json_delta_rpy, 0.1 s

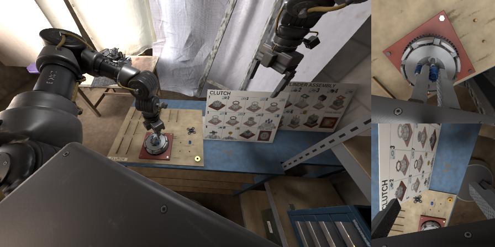R 590 -66 402, 0 0 -100, -71 -70 0, 110. L 387 313 129, 0 0 -100, -41 -91 0, 14. Base. Head 24 52. Camera 119 31 670, 56 25 -79, 41 -91 0

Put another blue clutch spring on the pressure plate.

{"left": {"position": {"x": 0.5, "y": -0.1, "z": -3.2}, "grip": 0.00}}
